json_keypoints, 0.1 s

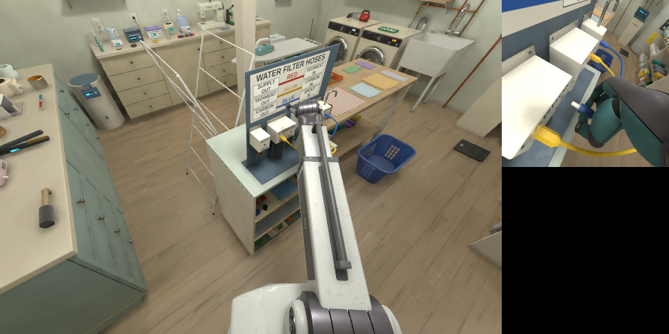R 717 -44 1094, 8 29 -95, 58 -79 -20, 0, tips 19 35 105, 19 58 104, 7 33 70, -8 28 64, -17 31 56. Base. Head 0 49. Camera 32 171 1682, 66 0 -75, 0 -100 0
{"arm": {"points": [707.9, -79.8, 1208.3, 711.3, -36.6, 1096.0, 723.0, -52.4, 1092.1], "thumb": [18.7, 35.2, 105.4], "index": [18.7, 58.5, 104.5], "middle": [7.1, 32.8, 70.2], "ring": [-7.7, 28.4, 64.0], "little": [-17.2, 31.4, 56.3]}, "base": [0.0, 0.0, 0.000], "head": [0.000, 0.849]}

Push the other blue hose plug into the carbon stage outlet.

{"arm": {"points": [718.6, -73.0, 1208.4, 721.9, -29.1, 1096.3, 733.8, -44.7, 1092.3], "thumb": [21.5, 60.4, 85.3], "index": [25.6, 33.8, 82.9], "middle": [7.1, 32.4, 70.9], "ring": [-7.8, 28.4, 63.1], "little": [-16.8, 31.5, 56.7]}, "base": [0.2, 0.0, 0.000], "head": [0.000, 0.847]}
